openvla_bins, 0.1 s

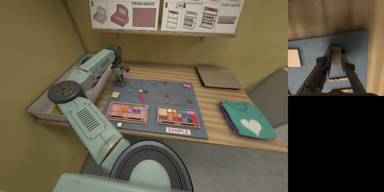R -177 -109 757, 0 65 76, 26 -74 62, 24. Base. Camera 1344, 0 -65 -76

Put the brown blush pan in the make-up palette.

128 127 127 128 128 128 0 128 128 128
